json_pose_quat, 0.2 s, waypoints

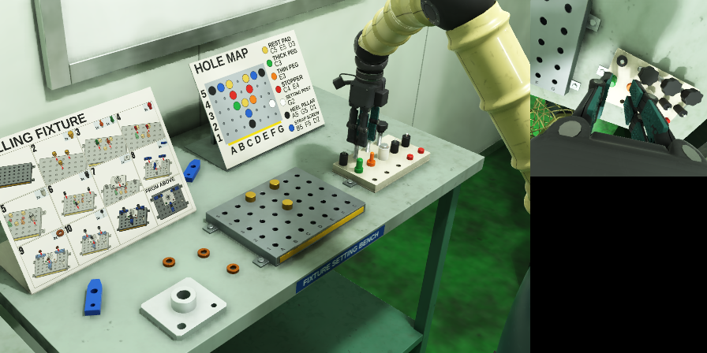R 577 -600 121, 1 0 -100, -27 -96 -1, 31. Camera 290 883 913, 29 -80 -53, -93 -36 3
{"arm": {"position": [0.577, -0.600, 0.121], "rotation": [0.003, -0.991, 0.137, -0.003], "gripper": 0.031}}

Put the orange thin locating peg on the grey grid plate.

{"arm": {"position": [0.556, -0.625, 0.111], "rotation": [0.000, -0.981, 0.194, -0.004]}}
